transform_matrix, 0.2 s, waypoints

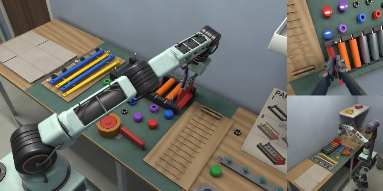R 699 -115 160, 0 22 -98, -1 98 22, 7. Base. Camera -99 -469 924, 57 42 -70, 61 -79 2
matrix: -1.000 -0.005 -0.005 0.699 -0.006 0.976 0.217 -0.115 0.003 0.217 -0.976 0.160; gripper: 0.007
base: 0.000 0.000 0.000

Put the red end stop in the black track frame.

matrix: -1.000 -0.007 0.006 0.699 -0.006 0.979 0.204 -0.115 -0.007 0.204 -0.979 0.158; gripper: 0.000
